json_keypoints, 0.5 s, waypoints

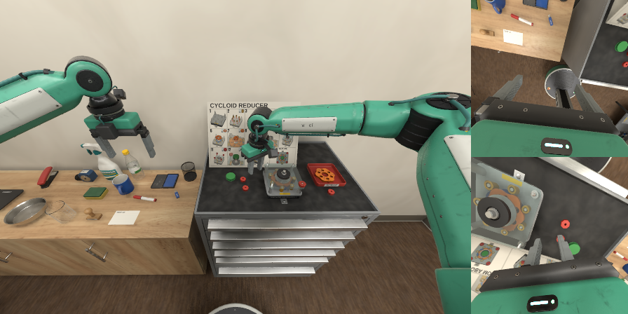R 586 -83 92, -1 0 -100, -52 85 1, 34. L 510 306 237, 0 0 -100, 0 -100 0, 110. Base. Camera 141 0 530, 76 -1 -65, -1 -100 0
{"right": {"points": [587.2, -83.7, 212.5, 600.3, -106.2, 92.2, 572.0, -60.2, 92.7]}, "left": {"points": [510.4, 306.3, 356.5, 510.1, 241.2, 236.6, 510.1, 371.2, 236.5]}, "base": [0.0, 0.0, 0.000]}

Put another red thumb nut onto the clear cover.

{"right": {"points": [605.9, -41.0, 161.3, 629.2, -52.2, 41.0, 581.6, -26.6, 41.6]}, "left": {"points": [510.3, 306.3, 356.6, 510.1, 241.2, 236.7, 510.1, 371.2, 236.6]}, "base": [-0.1, 0.0, 0.001]}
